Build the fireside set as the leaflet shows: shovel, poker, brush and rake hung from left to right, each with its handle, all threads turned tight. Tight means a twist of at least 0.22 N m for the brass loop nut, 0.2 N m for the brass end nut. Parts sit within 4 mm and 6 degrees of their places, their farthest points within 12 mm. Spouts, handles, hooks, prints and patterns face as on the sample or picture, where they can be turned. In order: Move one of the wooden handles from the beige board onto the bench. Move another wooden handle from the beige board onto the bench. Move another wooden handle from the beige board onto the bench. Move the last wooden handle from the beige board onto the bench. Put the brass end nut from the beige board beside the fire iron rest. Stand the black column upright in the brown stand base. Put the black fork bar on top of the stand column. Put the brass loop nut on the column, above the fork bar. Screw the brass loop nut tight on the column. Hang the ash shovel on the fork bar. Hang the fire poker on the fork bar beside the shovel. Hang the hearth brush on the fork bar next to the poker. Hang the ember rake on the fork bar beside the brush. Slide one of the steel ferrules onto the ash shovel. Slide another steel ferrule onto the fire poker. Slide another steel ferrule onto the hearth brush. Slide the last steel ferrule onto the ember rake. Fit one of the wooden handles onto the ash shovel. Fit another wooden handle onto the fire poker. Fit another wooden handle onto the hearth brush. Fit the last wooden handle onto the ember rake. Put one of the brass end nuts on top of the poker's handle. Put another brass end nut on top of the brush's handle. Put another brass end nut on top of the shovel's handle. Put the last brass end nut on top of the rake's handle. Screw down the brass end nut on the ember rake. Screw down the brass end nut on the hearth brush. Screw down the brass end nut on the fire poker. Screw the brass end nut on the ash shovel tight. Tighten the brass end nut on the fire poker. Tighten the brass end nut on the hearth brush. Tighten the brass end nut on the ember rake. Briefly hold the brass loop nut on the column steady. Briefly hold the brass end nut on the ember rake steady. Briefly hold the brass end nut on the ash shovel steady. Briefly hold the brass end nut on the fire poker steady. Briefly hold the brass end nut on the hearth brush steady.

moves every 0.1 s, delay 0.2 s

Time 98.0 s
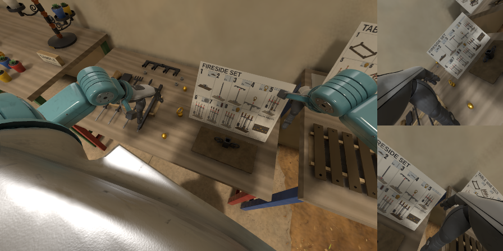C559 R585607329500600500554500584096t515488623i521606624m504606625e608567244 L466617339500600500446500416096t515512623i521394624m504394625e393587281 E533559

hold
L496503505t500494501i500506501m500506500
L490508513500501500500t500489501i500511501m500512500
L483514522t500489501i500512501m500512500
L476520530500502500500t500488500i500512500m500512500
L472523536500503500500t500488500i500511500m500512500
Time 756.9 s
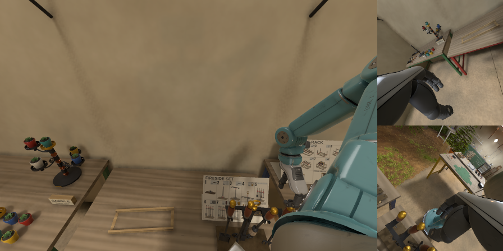C533 R589629339498598519510520402038t515520624i521573625m504574625e595516321 L408682180500600500565500424049t515485624i521421626m504421625e456580127 E459533

R489506500498496502500
R483509499497494502500
R478511498495491503500
R474513497495490504500e500522510
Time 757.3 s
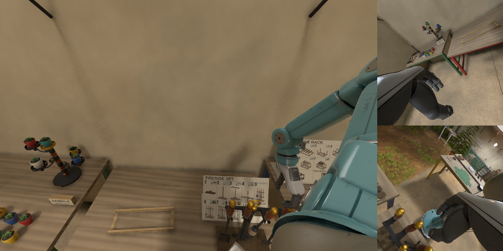C533 R586631339495598517513517402038t515520624i521573625m504574625e595518322 L408682180500600500565500424049t515485624i521421626m504421625e455580127 E459533

R470514497495489505500e500524510
R467515496495488506500e501529509
R466515496495488507500e503532506
R467514496496489507500e503535504
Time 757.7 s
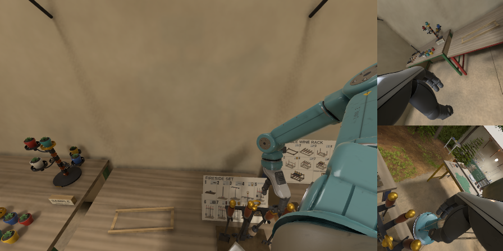C533 R574637338488599508528511405038t515520624i521573625m504574625e596527326 L408682180500600500565500424049t515485624i521421626m504421625e455580127 E459533

R469512497497490506500e506537500
R472510499499492506500e507539496
R477508501500494505500e508537493
R482506503501497505500e508537489
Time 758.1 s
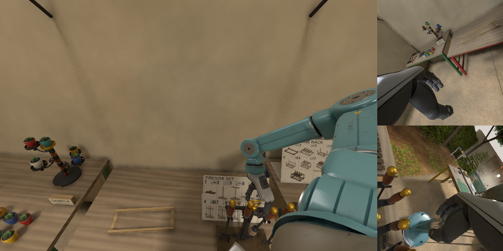C533 R560642336478598500542509409038t515520624i521573625m504574625e597542328 L408682180500600500565500424049t515485624i521421626m504421625e456580127 E459533

R490504506503500503500e510537483
R501503507504503501500e512534478
R509501510505505500500e512531475
R517500509504508498500e512527473
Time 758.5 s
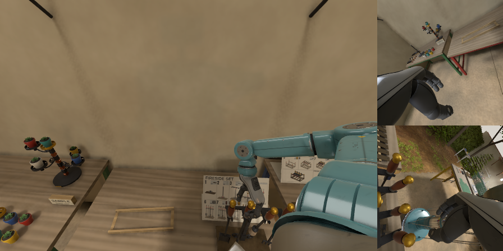C533 R554644337473596501544513411038t515520624i521573625m504574625e601558323 L408682180500600500565500424049t515485624i521421626m504421625e456580127 E459533

R525498507504510496500e512523471
R531497505504511495500e512518470
R536496503504512494500e511514470
R538495501504512493500e509512472
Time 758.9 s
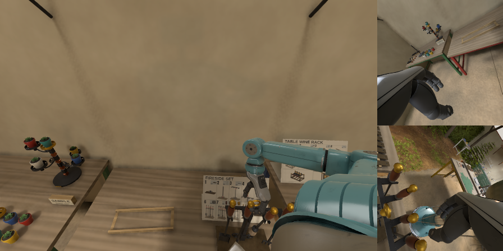C533 R562644341477597510533517407038t515520624i521573625m504574625e606570311 L408682180500600500565500424049t515485624i521421626m504421625e455580127 E459533

R538494498503512492500e508508475
R535494495502511492500e506506479
R530494495501509493500e505504481
R524495495501507495500e504502486
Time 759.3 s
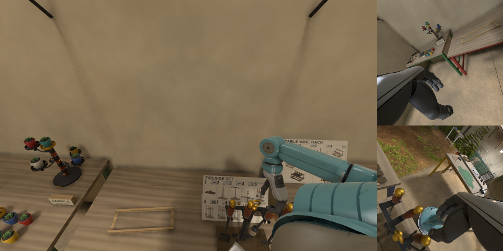C533 R579642341489598517518519404038t515520624i521573625m504574625e610575299 L408682180500600500565500424049t515485624i521421626m504421625e455580127 E459533

R517497496500505496500e503501490
R510498497500503497500
hold
R500500500
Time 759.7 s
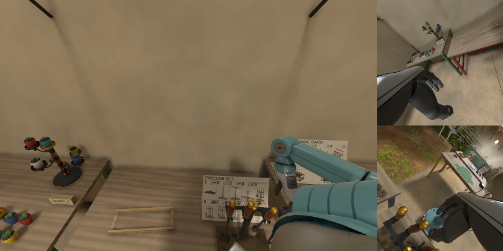C533 R589640339497598519510519402038t515520624i521573625m504574625e612576292 L408682180500600500565500424049t515485624i521421626m504421625e455580127 E459533

hold
hold
R500510500
R500519500
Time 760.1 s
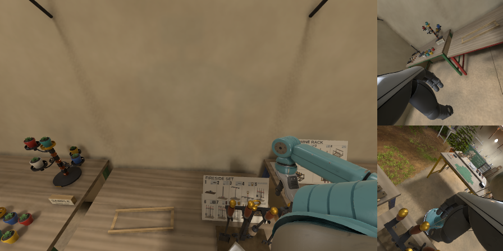C533 R589640339498598519510519402038t515520624i521573625m504574625e612576292 L408682180500600500565500424049t515485624i521421626m504421625e456580127 E459533

R500521500
R500518500
R499511500
hold
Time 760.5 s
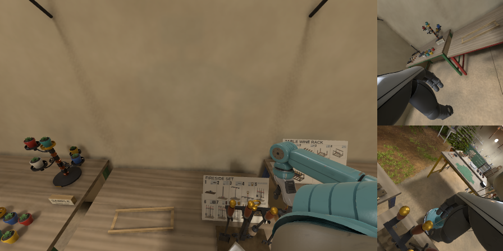C533 R589647339498598519510519402038t515520624i521573625m504574625e611577293 L408682180500600500565500424049t515485624i521421626m504421625e456580127 E459533

R500500500
hold
R500500500500501500500m500499500
R500501500500505500500
R499503499500509500500
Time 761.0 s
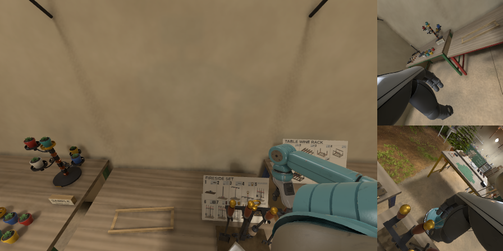C533 R589649339498598519510519402038t515520624i521573625m504574625e611578293 L408682180500600500565500424049t515485624i521421626m504421625e456580127 E459533

R499504499500514500500
R499505499500517501500
R498506499500519501500
R498507500500519500500
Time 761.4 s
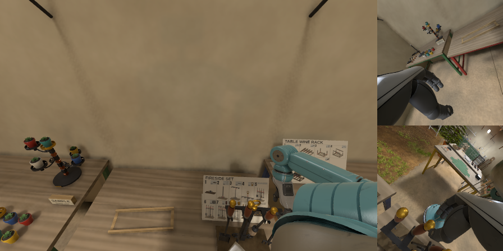C533 R589650339501598519494519402037t515520624i521573625m504573625e610580292 L408682180500600500565500424049t515485624i521421626m504421625e456580127 E459533

R499509500500515500500
R500511501500511500500
R500514503500506500500
R501516503
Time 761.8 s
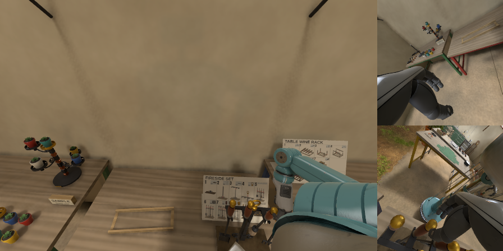C533 R588653339505598518471519406037t515520624i521573625m504573625e609584290 L408682180500600500565500424049t515485624i521421626m504421625e456580127 E459533

R501510502
hold
hold
R500500500t500503500i500497500m500498500
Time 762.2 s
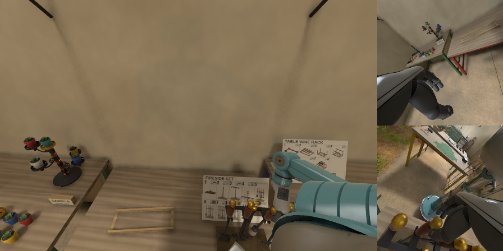C533 R589658340506598518468519407037t515520624i521573625m504573625e607586291 L408682180500600500565500424049t515485624i521421626m504421625e456580127 E459533

Rt500505500i500495500m500495500
Ri500495500
Rt500504500i500495500m500495500
Rt500504500i500495500m500495500
Rt500504500i500495500m500495500
Rt500501500i500495500m500495500
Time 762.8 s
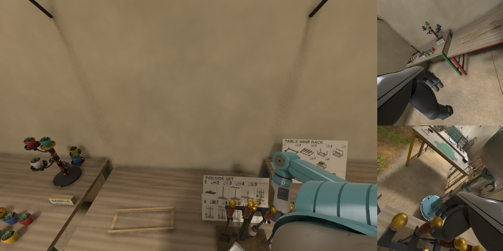C533 R589658340506598518468519407027t515525624i521567625m504568625e607586291 L408682180500600500565500424049t515485624i521421626m504421625e456580127 E459533

Ri500499500m499500500
Rt501508498i500495498m500499499
Rt501516496i500492497m500497498
Rt502519494i499488496m500495498
Rm500495498
Ri499488496m500494498
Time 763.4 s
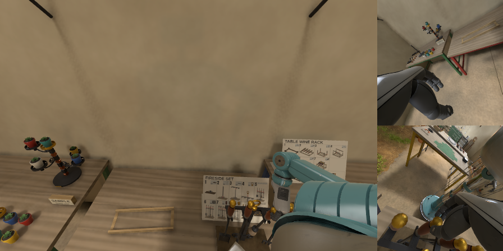C533 R589658340506598518468519407020t515528624i522563625m504564625e607586291 L408682180500600500565500424049t515485624i521421626m504421625e455580127 E459533

hold
Rt501517495
hold
hold
R499499499
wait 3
R500497499
R499496499
R499495500500500499500
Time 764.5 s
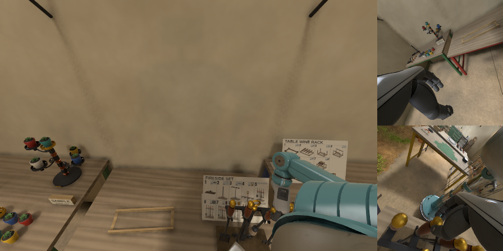C533 R588658339506598518468519407019t515529624i521563625m503563625e607586291 L408682180500600500565500424049t515485624i521421626m504421625e455580127 E459533

R498496501499501499500
R498496503497501499500
R499497504496500499500e499494513
R500498505496500500500e500491516
